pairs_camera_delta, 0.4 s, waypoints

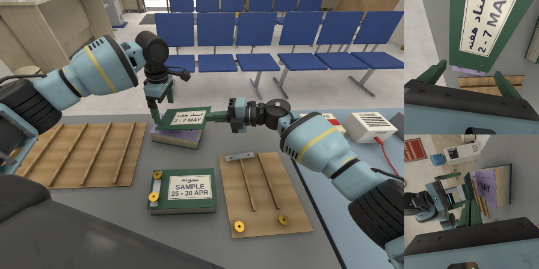R 26 -59 565, -94 0 35, 25 69 68, 2. L -134 -87 592, -1 67 74, -23 72 -65, 110. Base. Head 18 48. Camera 506, 0 -67 -74

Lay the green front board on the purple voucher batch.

R: position x=-26 y=-2 z=+9 rotation rx=+0.0 ry=-0.8 rz=-0.1 grip=-2 | base forward=+0 left=+0 turn_left=+0.0
